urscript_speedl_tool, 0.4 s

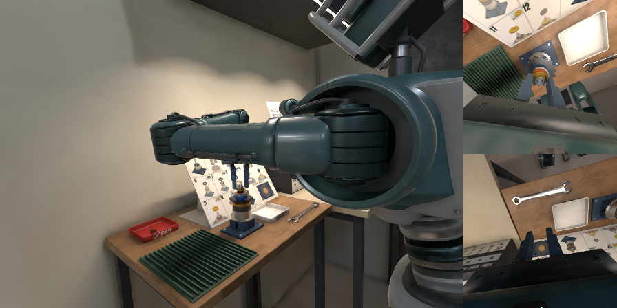R 223 157 899, 1 100 0, -69 1 -73, 26. L 18 195 737, 0 100 0, 99 0 13, 28. Base. Camera 1227, -1 13 99, 100 6 0

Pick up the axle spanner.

speedl(in_tool([0.026, 0.001, 0.033, 0.00, -0.01, -0.52]), a=5) # right
rq_move(170) # right
speedl(in_tool([-0.036, -0.030, -0.069, 0.00, 0.00, 0.00]), a=5) # left
rq_move(101) # left
set_base([0.000, 0.000, 0.000])
